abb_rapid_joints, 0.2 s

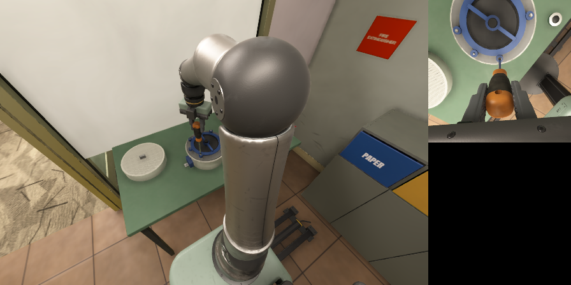R joints 3 6 -8 109 1 65 40, 450 -75 297, 0 0 -100, -78 -63 0, 31. Torso joints 512. Base. Camera 1 110 723, 59 -34 -73, -50 -86 0
MoveAbsJ [3.1,5.6,-7.5,109.1,0.5,65.3,40.2], vmax, fine, tool0;
g_MoveTo 30.9;
Set_torso [511.8];
Set_base [0.0,0.0,0.0];

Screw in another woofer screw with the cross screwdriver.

MoveAbsJ [1.7,5.6,-9.4,109.4,1.2,64.9,69.5], vmax, fine, tool0;
g_MoveTo 21.5;
Set_base [0.0,-0.1,0.0];
